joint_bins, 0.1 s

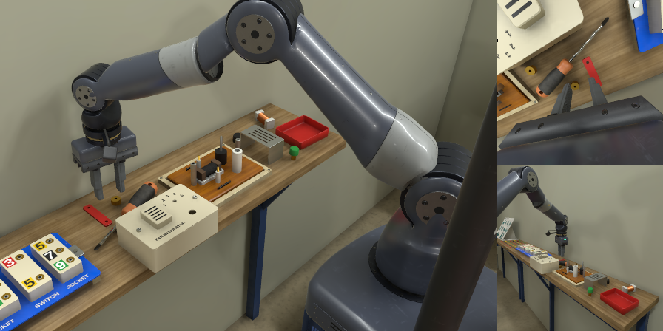R joints -31 59 55 0 65 34, 569 311 58, 1 1 -100, 5 100 1, 35. Torso joints 524. Base. Camera -242 671 720, 61 -55 -57, -64 -76 4

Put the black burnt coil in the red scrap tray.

134 120 140 127 125 149 80 128 128 128 128
